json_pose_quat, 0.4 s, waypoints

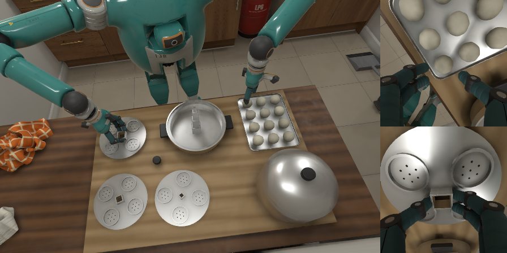R 396 -282 42, 4 28 -96, -99 17 0, 28, tips 0 -25 145, 12 20 146, -12 20 146. L 407 246 82, 0 1 -100, 76 -64 -1, 46, tips 0 32 145, 12 -31 146, -12 -31 146. Base. Camera 887 -83 805, -50 8 -86, 27 96 -7
{"right": {"position": [0.396, -0.282, 0.042], "rotation": [0.108, -0.639, 0.756, 0.093], "gripper": 0.028, "thumb": [0.000, -0.025, 0.145], "index": [0.012, 0.020, 0.146], "middle": [-0.012, 0.020, 0.146]}, "left": {"position": [0.407, 0.246, 0.082], "rotation": [0.003, -0.907, -0.421, 0.000], "gripper": 0.046, "thumb": [0.000, 0.032, 0.145], "index": [0.012, -0.031, 0.146], "middle": [-0.012, -0.031, 0.146]}, "base": [0.000, 0.000, 0.000]}

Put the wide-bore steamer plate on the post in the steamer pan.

{"right": {"position": [0.403, -0.246, 0.113], "gripper": 0.013, "thumb": [0.000, -0.006, 0.138], "index": [0.012, 0.005, 0.141], "middle": [-0.012, 0.006, 0.142]}, "left": {"gripper": 0.047, "index": [0.012, -0.031, 0.147], "middle": [-0.012, -0.031, 0.147]}}
